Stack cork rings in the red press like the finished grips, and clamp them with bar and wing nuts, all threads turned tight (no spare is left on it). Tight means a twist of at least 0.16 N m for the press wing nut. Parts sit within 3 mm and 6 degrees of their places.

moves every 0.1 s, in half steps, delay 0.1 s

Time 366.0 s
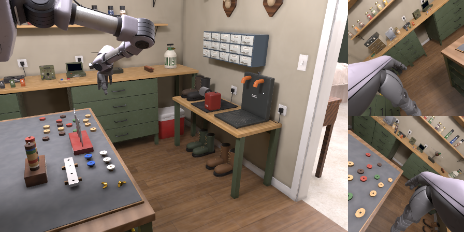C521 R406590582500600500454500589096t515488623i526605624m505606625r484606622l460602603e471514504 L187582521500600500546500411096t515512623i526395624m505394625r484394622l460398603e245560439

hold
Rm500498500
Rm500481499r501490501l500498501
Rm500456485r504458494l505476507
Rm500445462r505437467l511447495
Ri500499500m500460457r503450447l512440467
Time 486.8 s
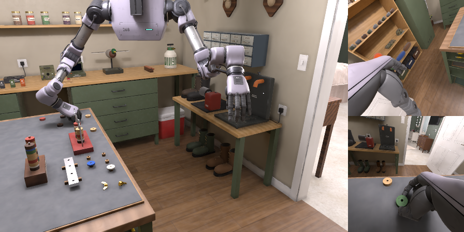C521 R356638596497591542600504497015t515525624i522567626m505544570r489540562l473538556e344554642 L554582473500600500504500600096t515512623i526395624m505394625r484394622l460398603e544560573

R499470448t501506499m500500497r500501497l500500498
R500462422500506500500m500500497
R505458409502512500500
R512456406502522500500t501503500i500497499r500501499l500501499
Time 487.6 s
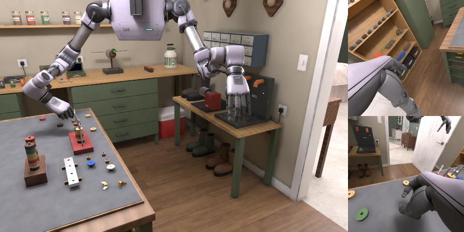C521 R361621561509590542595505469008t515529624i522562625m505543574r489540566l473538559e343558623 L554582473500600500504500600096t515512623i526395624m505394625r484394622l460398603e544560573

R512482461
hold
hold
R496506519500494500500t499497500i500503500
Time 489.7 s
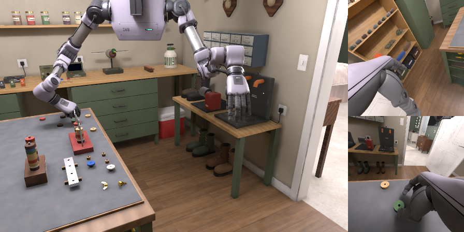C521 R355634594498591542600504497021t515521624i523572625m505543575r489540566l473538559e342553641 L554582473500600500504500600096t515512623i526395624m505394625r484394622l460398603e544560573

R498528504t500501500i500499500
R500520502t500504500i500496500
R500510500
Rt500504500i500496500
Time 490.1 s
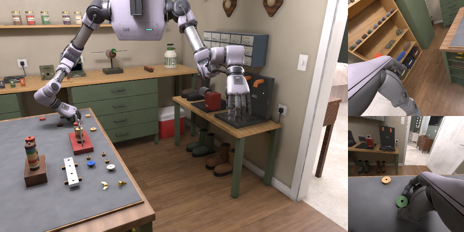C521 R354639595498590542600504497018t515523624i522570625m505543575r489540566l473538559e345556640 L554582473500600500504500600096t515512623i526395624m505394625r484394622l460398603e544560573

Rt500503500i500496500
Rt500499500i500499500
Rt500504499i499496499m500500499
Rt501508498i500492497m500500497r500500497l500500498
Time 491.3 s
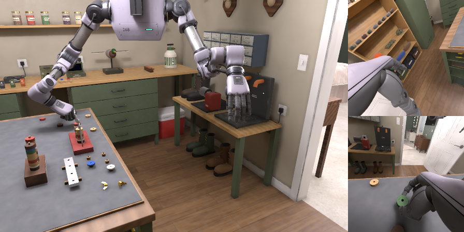C521 R355628577500591542599504491013t514526624i522566625m505543568r489540559l473538554e343558628 L554582473500600500504500600096t515512623i526395624m505394625r484394622l460398603e544560573

R527462413500536500500m500500497r500501498l500501498
R529462413500538500500
R528462419500536500500
R528462417500538500500t503511498m500501498r500502499l500501499
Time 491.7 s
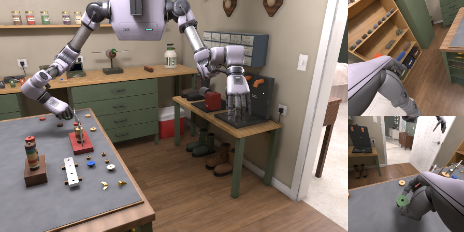C521 R361620558511590541594505465013t514526624i522566625m505543564r488541557l473539552e344559620 L554582473500600500504500600096t515512623i526395624m505394625r484394622l460398603e544560573

R528462417500538500500
R528464419498536500500
R530462416498536500500
R530462416500538500500
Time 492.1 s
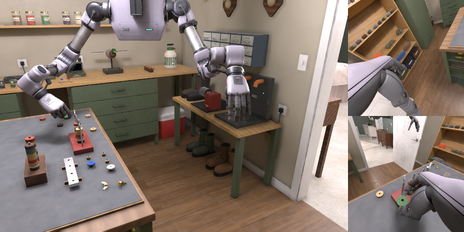C521 R368612540522590537580505441014t515526624i522566625m505544563r488543556l472540551e347561613 L554582473500600500504500600096t515512623i526395624m505394625r484394622l460398603e544560573

R530462416500538500500
R528464419498536500500
R530464420498536500500
R535464428498534500500
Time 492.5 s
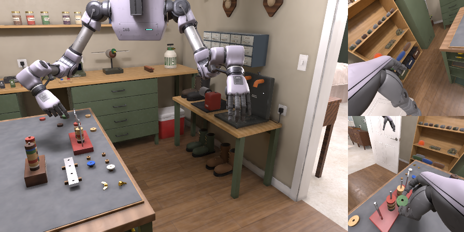C521 R375603521531590529561505421014t515526624i522566625m505544563r488543556l472540551e354565604 L554582473500600500504500600096t515512623i526395624m505394625r484394622l460398603e544560573

R548472459500524500500
R552484493500512500500
R535496506500506500500
R513502505
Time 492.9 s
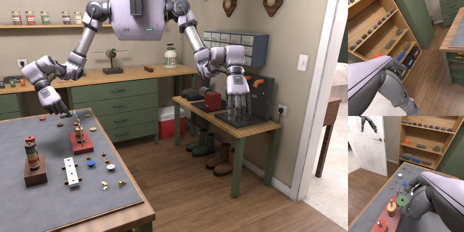C521 R384598514535590524548505412014t515526624i522566625m505544563r488543556l472540551e363569602 L554582473500600500504500600096t515512623i526395624m505394625r484394622l460398603e544560573

hold
hold
hold
R513504509
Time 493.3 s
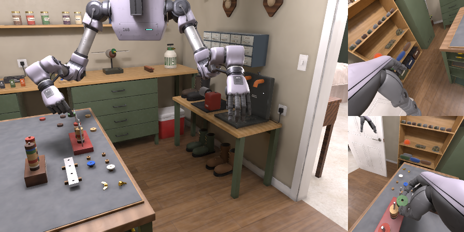C521 R385599514535590524547505412014t515526624i522566625m505544563r488543556l472540551e363569602 L554582473500600500504500600096t515512623i526395624m505394625r484394622l460398603e544560573

R524506516
R526510515
R515512508
R509514505
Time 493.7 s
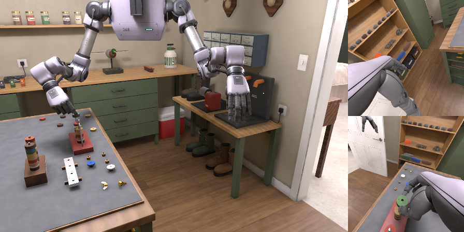C521 R389601517535590524547505412014t515526624i522566625m505544563r488543556l472540551e367571605 L554582473500600500504500600096t515512623i526395624m505394625r484394622l460398603e544560573

R502516502
R500518500
R500522500
R500532500
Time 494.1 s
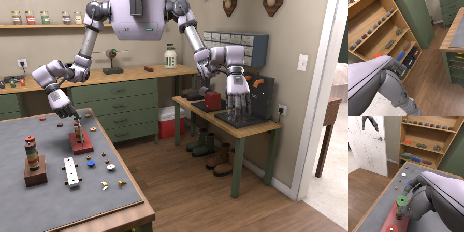C521 R390605517535590524547505412014t515526624i522566625m505544563r488543556l472540551e368572606 L554582473500600500504500600096t515512623i526395624m505394625r484394622l460398603e544560573

R500542500
R500544500
R500538500t502508498i499492498
R498524500t501503499i500497499
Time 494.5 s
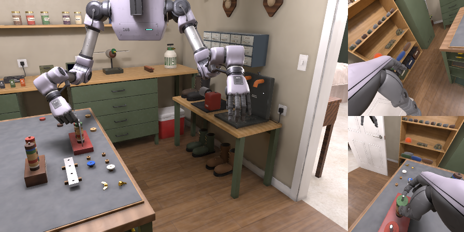C521 R390613517535590524547505412014t515526624i522566625m505544563r488543556l472540551e371573606 L554582473500600500504500600096t515512623i526395624m505394625r484394622l460398603e544560573

R500512500t500499500i500501500
hold
Rt500499500i500501500
Rt500499500
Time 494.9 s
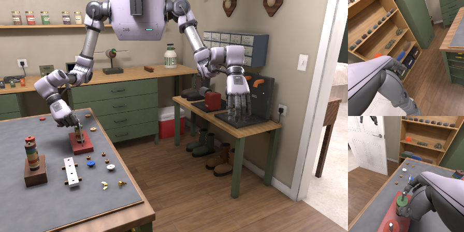C521 R390615517535590524547505412017t515525624i522568626m505544563r488543556l472540551e372573606 L554582473500600500504500600096t515512623i526395624m505394625r484394622l460398603e544560573

Rt500497500i500503500
Rt500497500
Rm500499503r500499502l500499502
R496498498i500501500m500499506r500499505l500499504
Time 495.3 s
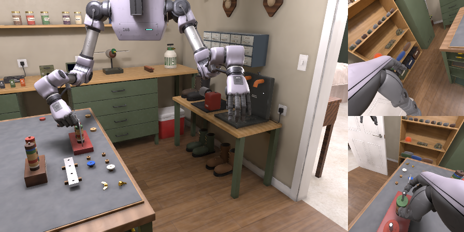C521 R390615517535590524547505412021t514522624i523571626m505544563r488543556l472539552e372573606 L554582473500600500504500600096t515512623i526395624m505394625r484394622l460398603e544560573

R479488490i500501500m500500506r500499505l500499505
R461478478m500500506r500499505l500499505
R457476454498504500500m500500506r500499505l500499504
R471486439500510500500r500499504
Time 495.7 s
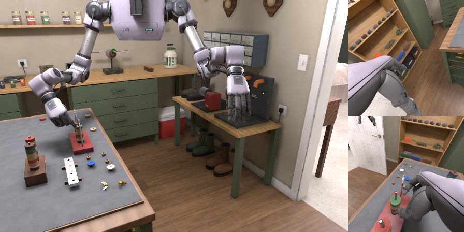C521 R383611512536591523546504412021t514521624i523572626m505543572r489541563l473538558e367570601 L554583473500600500504500600096t515512623i526395624m505394625r484394622l460398603e544560573

R509508435500514500500r500499503
R546528439500516500500l500500501
R566540441500518500500
R568540441498518502500
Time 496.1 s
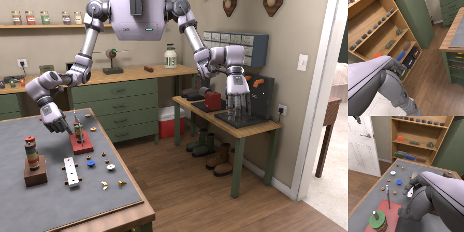C521 R390616498539590519536505407021t514521624i523572626m505543574r489540566l473538559e378571589 L554582473500600500504500600096t515512623i526395624m505394625r484394622l460398603e544560573

R566540443498518502500
R568542443498518500500
R568542443498518500500
R565538445500518502500
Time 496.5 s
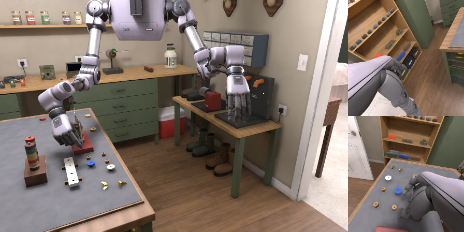C521 R404625485541590514523504403021t514521624i523572626m505543574r489540566l473538560e393569580 L554582473500600500504500600096t515512623i526395624m505394625r484394622l460398603e544560573

R557532452500516502500
R542522463498512502500
R522514482
R507508493
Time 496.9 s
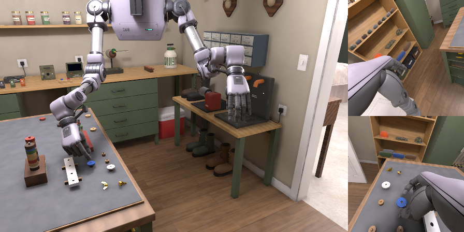C521 R414630477541591511515505401021t514521624i523572626m505543574r489540566l473538560e401565573 L554582473500600500504500600096t515512623i526395624m505394625r484394622l460398603e544560573

hold
R500500500
hold
hold
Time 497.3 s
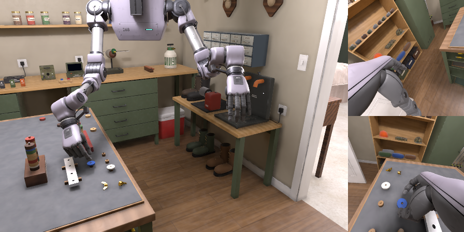C521 R414630477541591510515504401021t514521624i523572626m505543574r489540566l473538560e401565573 L554582473500600500504500600096t515512623i526395624m505394625r484394622l460398603e544560573

R501514494500502500500
R503528488
R503530490
R499526494t501501500i500498500
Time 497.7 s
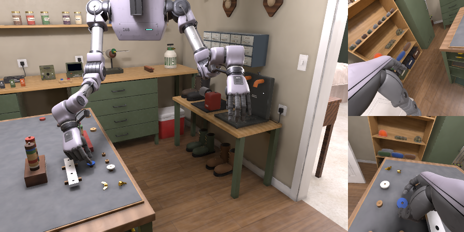C521 R414635475541591510514504401021t514521624i523572626m505543574r489540566l473538560e401563569 L554582473500600500504500600096t515512623i526395624m505394625r484394622l460398603e544560573

R498520500500500500500t501505500i500495500
R500512500
Rt500504500i500495500
Rt500499500
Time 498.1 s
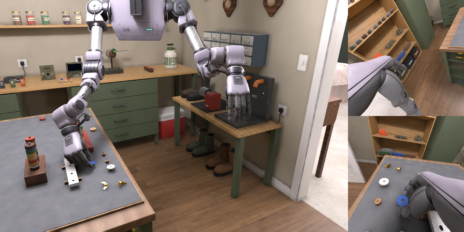C521 R414638475541591510514504401015t515525624i522567626m505543574r489540566l473538560e400562567 L554582473500600500504500600096t515512623i526395624m505394625r484394622l460398603e544560573

R500500500t500503499i500496499l500500499
Rt500509498i499492498m500500497r500500497l500500497
Rt501512497i499490497
R500492500m500500497r500500497l500500497
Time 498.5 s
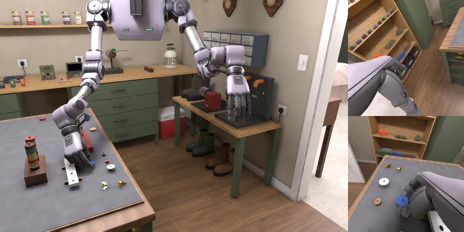C521 R414638475541591510514504401014t514526624i522566625m505544571r489540564l473538557e400562567 L554582473500600500504500600096t515512623i526395624m505394625r484394622l460398603e544560573

R498482500t502511498i499489497m500500497r500500497l500500498
R488464497m500500497l500500498
R474444497m500500497r500500497l500500498
R460426502500498500500m500500497r500501497l500501498
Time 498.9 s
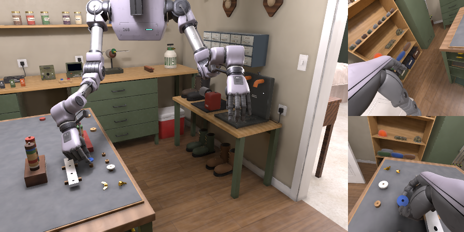C521 R412630474541591510514504401013t514526624i522566625m505544568r489540560l473538555e399564570 L554582473500600500504500600096t515512623i526395624m505394625r484394622l460398603e544560573

R451414511500496500500
R447420528500490498500m500500497r500501497l500501498
R441432548502486498500
R441450567502482500500
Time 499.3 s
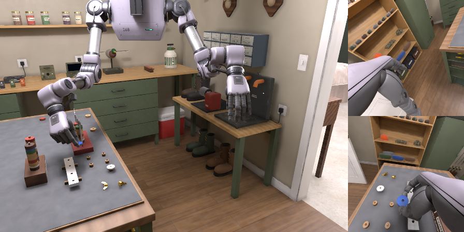C521 R400613481540591512520504402013t514526624i522566625m505544564r488542557l473539552e390568578 L554582473500600500504500600096t515512623i526395624m505394625r484394622l460398603e544560573

R444460576502478500500t503511498m500501498r500501499l500501499
R442466580502476498500
R442468582500476498500
R444468582500476498500
